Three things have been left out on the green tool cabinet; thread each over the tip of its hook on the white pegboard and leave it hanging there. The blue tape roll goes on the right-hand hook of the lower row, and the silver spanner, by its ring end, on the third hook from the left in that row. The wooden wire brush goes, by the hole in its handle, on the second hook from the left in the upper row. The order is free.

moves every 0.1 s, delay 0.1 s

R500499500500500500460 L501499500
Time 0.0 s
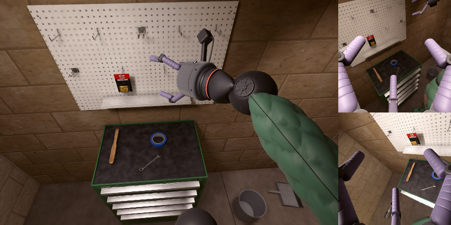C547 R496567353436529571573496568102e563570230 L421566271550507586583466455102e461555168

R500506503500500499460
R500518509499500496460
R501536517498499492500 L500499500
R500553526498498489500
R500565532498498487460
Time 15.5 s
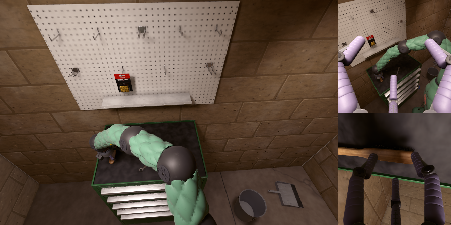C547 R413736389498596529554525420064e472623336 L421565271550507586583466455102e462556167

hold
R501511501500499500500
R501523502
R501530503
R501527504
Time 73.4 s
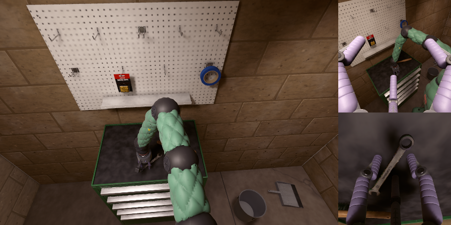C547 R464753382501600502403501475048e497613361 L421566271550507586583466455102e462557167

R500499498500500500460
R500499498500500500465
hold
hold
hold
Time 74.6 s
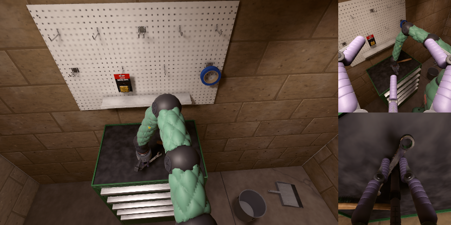C547 R465745380501600503403502477020e499605358 L421566271550507586583466455102e462557167

R518422506509515502500
R522422512509516502500
R525423519510516502500
R526424524510516503500
R527425528510516503500
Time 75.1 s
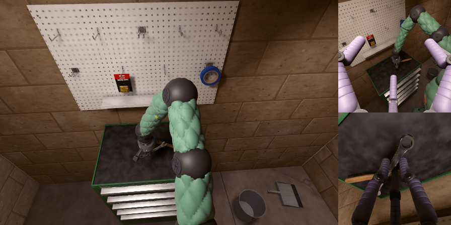C547 R472714383500599515400500496020e510580346 L421566271550507586583466455102e462557167

R528426531510516504500
R528428533510516504500
R529429534510515505500
R529430536510515505500
R529430537510515506500
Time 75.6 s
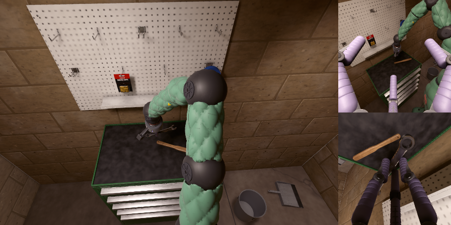C547 R484682398499595531402492520020e525563328 L421566271550507586583466455102e461557167

R528430539510515506500
R528431540510515506500
R527431542510515507500
R527433542510515507500
R526432544510514508500
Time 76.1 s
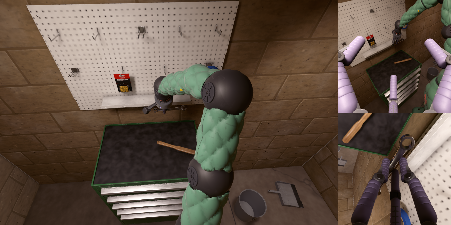C547 R495654415498590544410479539020e531558319 L421566271550507586583466455102e461557167

R524433545510514508500
R522434547511514509500
R519437548511513509500
R515446542509511508500
R510457534507508506500
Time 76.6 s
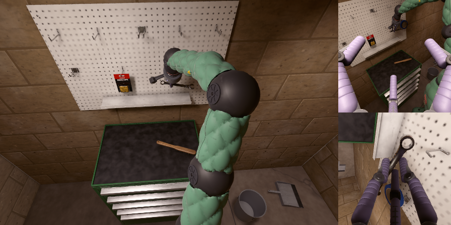C547 R504628435497582557423462551020e532558320 L421566271550507586583466455102e461557167

R506474520505505504500
R502486509
hold
hold
hold
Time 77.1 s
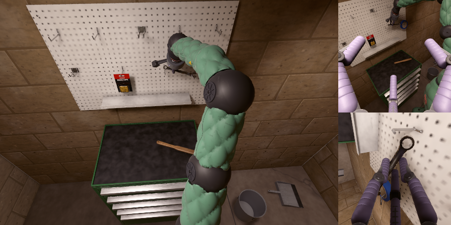C547 R506620442497579561428456554020e531559321 L421566271550507586583466455102e461557167

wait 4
R500498497
hold
hold
hold
R500501498
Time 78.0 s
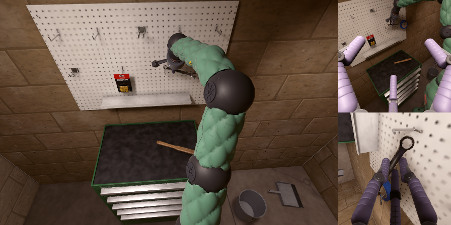C547 R505620442497579561428456554020e531559321 L421566271550507586583466455102e461557167

R500505497
R499512496
R499516496
R499516498
R499514500
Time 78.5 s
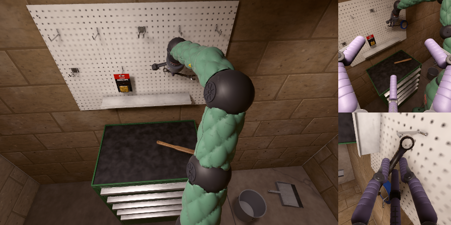C547 R505624442497579561428456554020e532559322 L421566271550507586583466455102e461557167

R500510502
R500508503501501501500
R500511504506504504500
R500515502512508508500
R498517499514513513500
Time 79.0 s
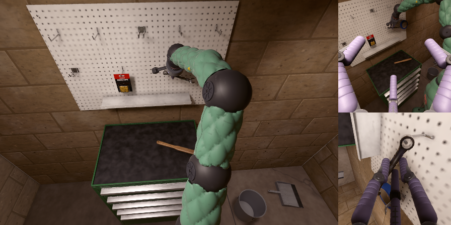C547 R505630443497577563430453554020e531561323 L421566271550507586583466455102e461557167

R496514495513516517500
R494511493509518520500
R493509492507519522500
R493508493506519523500
R492507493505519524500
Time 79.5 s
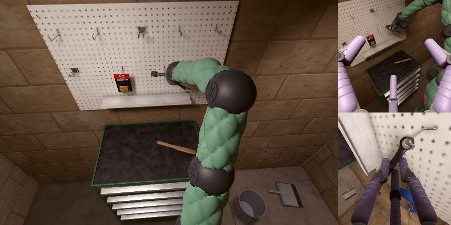C547 R503636443496566575459430559020e532559322 L421566271550507586583466455102e461557167

R492507493505519525500e498503498
R491506494505519526500e497507497
R491505495505519527500
R490505495506519527500
R489506495506518528500
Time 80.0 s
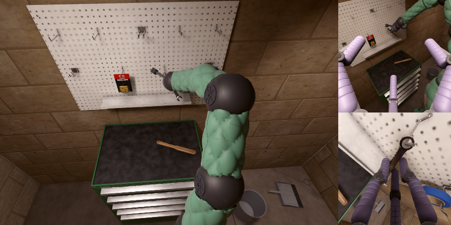C547 R499640441494558581507419558020e531562320 L421567271550507586583466455102e461557167

R488506497506517528500
R489504500509515526500
R491505503513513522500
R493505507519512515500
R495505511524512507500e485532513
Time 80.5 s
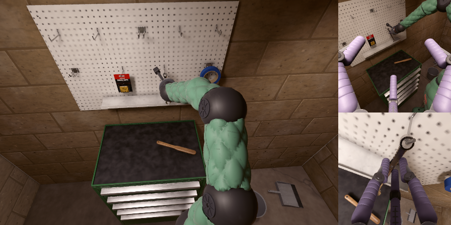C547 R495643442495543590545420541020e529571319 L421567271550507586583466455102e461557167

R495504516525511502500
R495504520523510500500
R497504519518509500500
R499504515513507500500
R500501508509505500500
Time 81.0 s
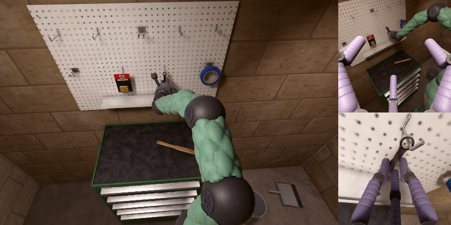C547 R494645449507517598550414511020e523581326 L421567271550507586583466455102e461557167

R500500503
hold
hold
hold
hold
R500499499500500500538
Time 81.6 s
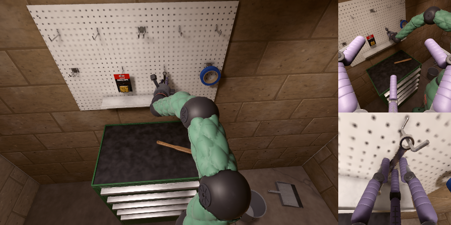C547 R494646451510511599550414504020e520585330 L421566271550507586583466455102e461557167

hold
hold
hold
hold
hold
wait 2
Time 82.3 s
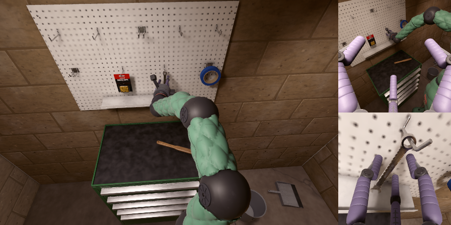C547 R493646451510511599550414505057e521585330 L421567271550507586583466455102e461557167

hold
hold
hold
R500497491
R499496483
R498495471
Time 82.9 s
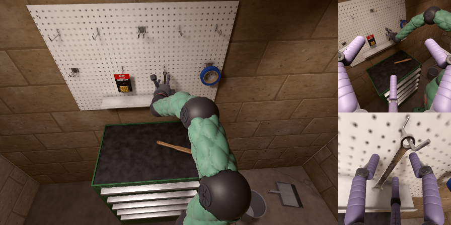C547 R494646449510511599550414504058e521584329 L421567271550507586583466455102e461557167

R497497462499500499500
R498508456494498494500
R500522453488497489500
R502539455482494483500
R504550458478492479500
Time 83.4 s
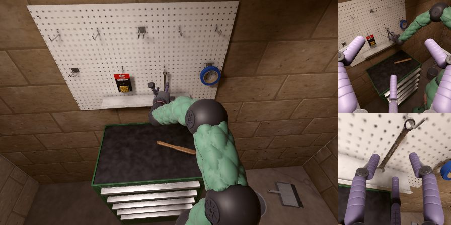C547 R493650435509518598544411512058e523580322 L421566271550507586583466455102e461557167

R505559462476489477500
R505563465476487477500
R506565468476485478500
R506566470476484479500
R505566473477482480500
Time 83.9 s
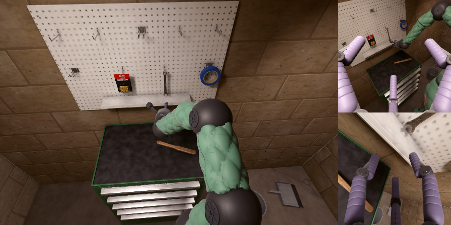C547 R495675420504547588509412546058e525578321 L421566271550507586583466455102e461557167

R504567475477481480500
R503567478477479481500
R503569481477478482500
R503569485478477484500
R502569489479476486500
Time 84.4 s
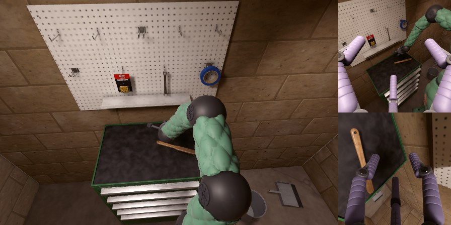C547 R496703411498573569470434569058e525584330 L421566271550507586583466455102e461557167

R501568495479475487500
R499565500480475489500
R498556504483478491500
R498544505487482494500
R499526503492488496500
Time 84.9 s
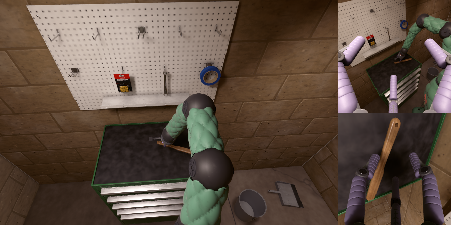C547 R496731410493590544437462568058e523597348 L421566271550507586583466455102e461557167

R500512500
hold
hold
hold
hold
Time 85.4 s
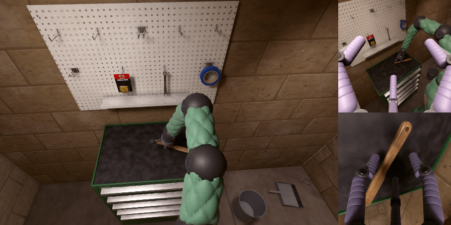C547 R496736411492592539431467564058e523602354 L421566271550507586583466455102e462557167

hold
hold
R500498500
hold
hold
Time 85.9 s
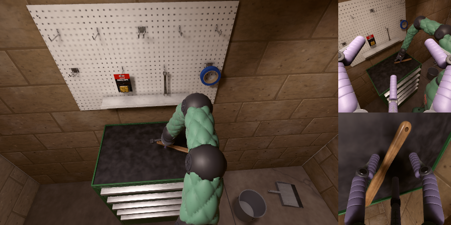C547 R496736411492592539431467564058e523602354 L421566271550507586583466455102e461557167

hold
R499503501
R498510504
R497519507
R497524509
R497524510
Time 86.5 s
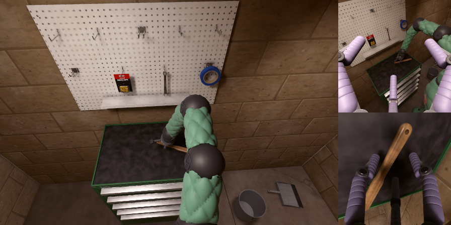C547 R495741414492592538431467564058e522607357 L421566271550507586583466455102e461557167

R497521509
R498516506
R499512504
hold
hold
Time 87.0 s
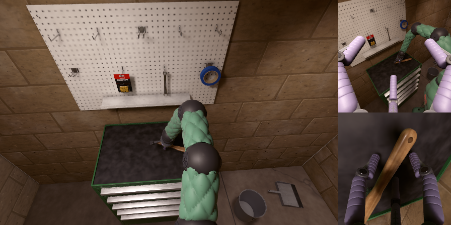C547 R494749417492592538431467564058e521614359 L421566271550507586583466455102e462557167

hold
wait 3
R500498499500500500460
R500498498500500500460
R500499498500500500460
R500499498500500500460
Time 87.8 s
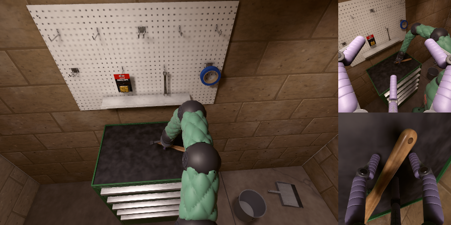C547 R494749417492592538431467564045e520615360 L421566271550507586583466455102e461557167

R500498499500500500460
R500498499500500500490
R500498498500500500490
R500498498500500500490
hold
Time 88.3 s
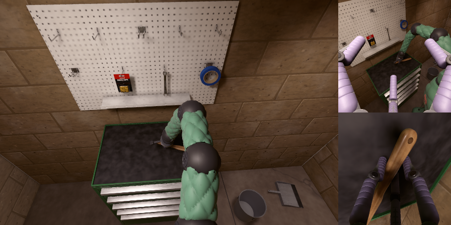C547 R494749417492592538431467564032e520615360 L421566271550507586583466455102e461557167

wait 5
R500498497
hold
hold
hold
R501490497
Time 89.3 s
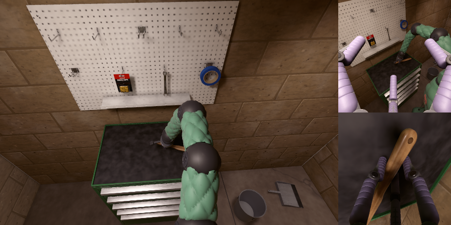C547 R494749417492592538431467564032e520615360 L421566271550507586583466455102e461557167

R501481495
R499465491501501500500
R496451487502502500500
R491437485503504500500
R485428485505505500500
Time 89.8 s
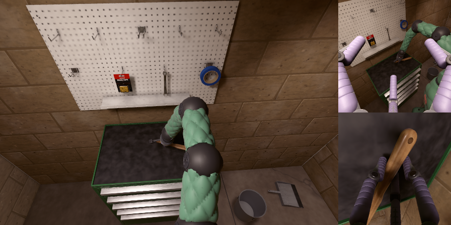C547 R493738414492591540432466565032e521603355 L421566271550507586583466455102e461557167

R478423487506507501500
R473422488506507501500
R469422491506508501500
R466423493506507501500
R464424495506507501500
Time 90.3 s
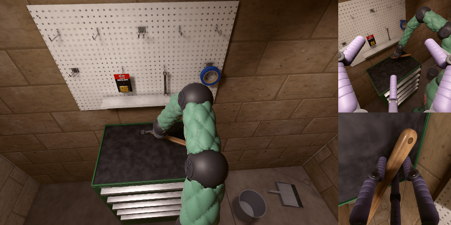C547 R485711411494588547438460567032e519584345 L421566271550507586583466455102e461557167

R463424496506507502500
R462424497506507502500
R461424498506507502500
R460425499506507502500
R460425500507507502500
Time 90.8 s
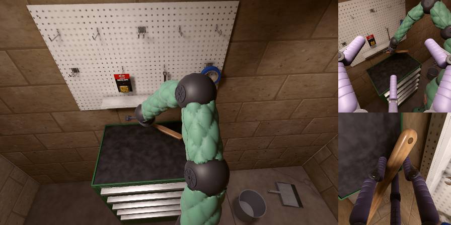C547 R468677409498583556447451570032e516566330 L421566271550507586583466455102e462557167

R460426501507507503500
R460426502507507502500
R460426503507507503500
R459426504507507502500
R459427505507506503500
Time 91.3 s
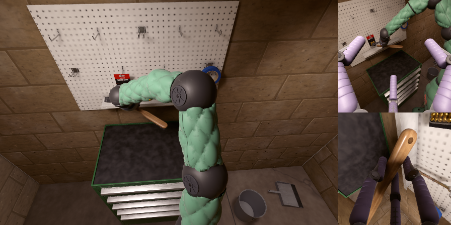C547 R451647411501577564456443569032e512560323 L421566271550507586583466455102e462557167

R459427506507506503500
R460427508507506503500
R460427509507506503500
R461427511507506503500
R462427514508506503500
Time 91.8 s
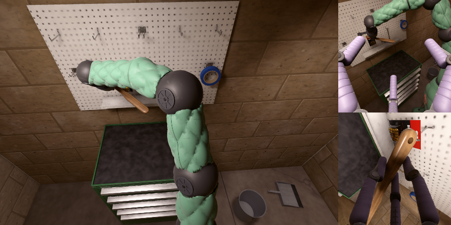C547 R434618414504571571465435567032e502561322 L421566271550507586583466455102e462557167

R464428518508506504500
R467430521508506504500
R474440522507505503500
R482453520506504502500
R491471514
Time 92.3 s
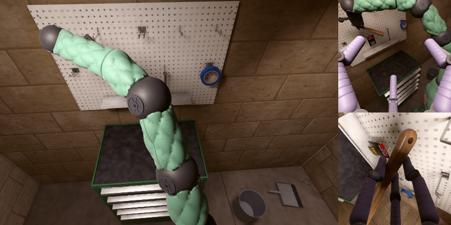C547 R421592421507565576473428564032e487567325 L421567271550507586583466455102e462557167

hold
hold
hold
hold
hold
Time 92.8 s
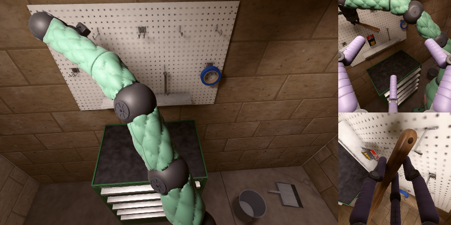C547 R418585425508562578475425562032e481571326 L421566271550507586583466455102e462557167

hold
hold
R502499500
hold
hold
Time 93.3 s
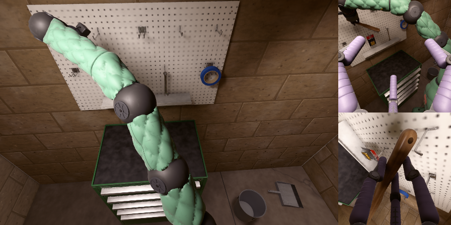C547 R418585425508562578475425562032e481571326 L421567271550507586583466455102e462557167

R502499499
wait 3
R504496499
R508493499501500499500
R512490500501501499500
R516488501501501498500
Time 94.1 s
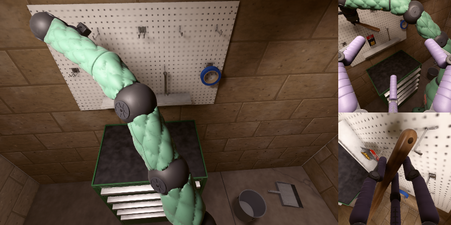C547 R419585425508562578475425562032e481571326 L421567271550507586583466455102e462557167

R519489504
R520491507501501499500
R520494508
R519495509
R514498507
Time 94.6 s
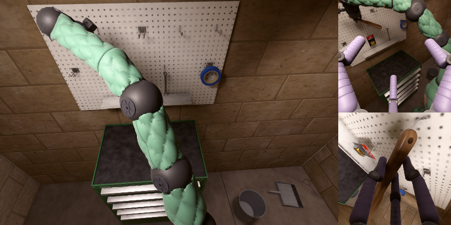C547 R425582428510560579475425561032e485569326 L421566271550507586583466455102e462557167

R508502505
R503505503
R501506503
R501505502
R501504501
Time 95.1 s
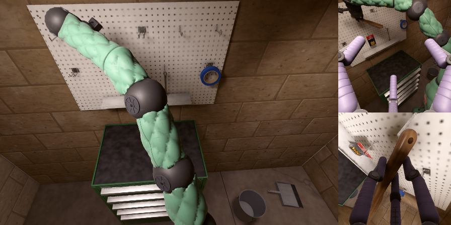C547 R429583431510560579475425561032e487569328 L421567271550507586583466455102e462557167

hold
R502499499
hold
hold
hold
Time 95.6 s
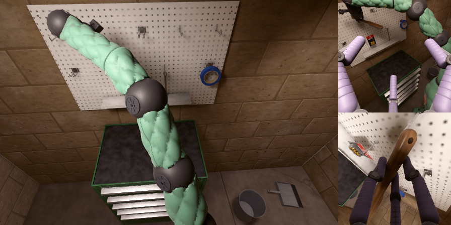C547 R429584431510560579475425561032e487569328 L421566271550507586583466455102e462557167

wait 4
R501497498
hold
hold
hold
R501502499501502501500
R500506500503504503500
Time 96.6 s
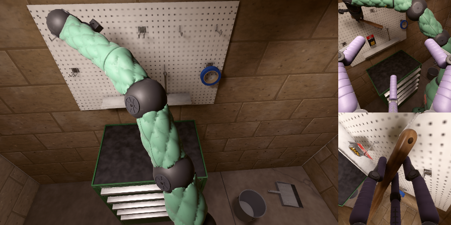C547 R429584431510560579475425561032e487569328 L421567271550507586583466455102e462557167

R498510500506508506500
R497511500509511508500
R496509500511513509500
R495507499512513510500
R495506499513512511500
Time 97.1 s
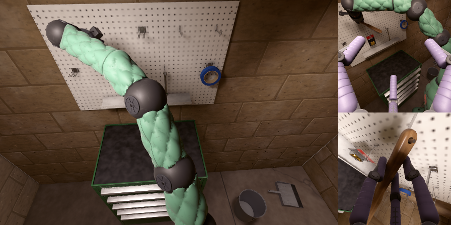C547 R427588432514554583488418556032e487569328 L421566271550507586583466455102e462557167

R495506500512512511500
R495506500512512512500
R495505501512511512500
R495505502512511512500
R495505502512510513500
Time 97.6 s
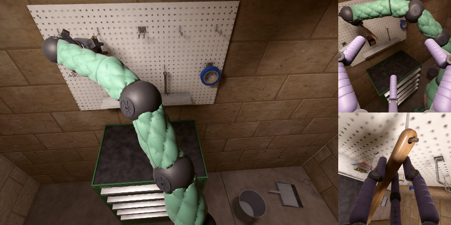C547 R425591432521542588511409540032e483571328 L421566271550507586583466455102e462557167

R495505503512510513500
R494505504512509514500
R494504504512509514500
R495504505512508513500
R496504507514506510500
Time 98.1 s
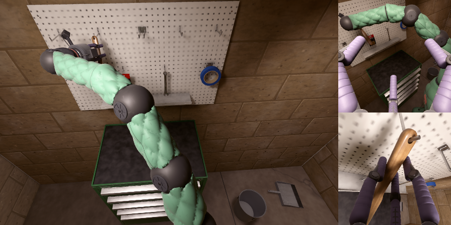C547 R422593434527530592534408520032e478575329 L421567271550507586583466455102e462557167

R498503508517503507500
R500503510518501504500
R501502511519500503500
R501501513518501502500
R500501515518501501500
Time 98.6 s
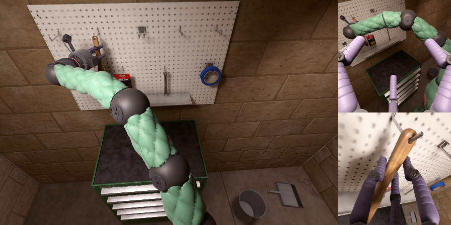C547 R420595438529508595545411494032e475581332 L421566271550507586583466455102e462557167

R500501515513502500500
R500501513509502500500
R501500508
hold
hold
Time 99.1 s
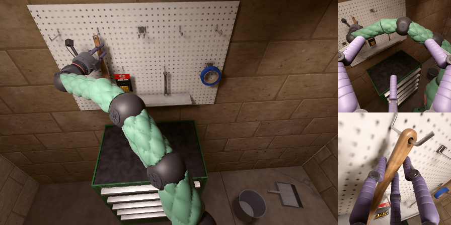C547 R420596444531493595545413479032e472588336 L421567271550507586583466455102e463557167

hold
R501499499500500501524
hold
hold
hold
R502498499
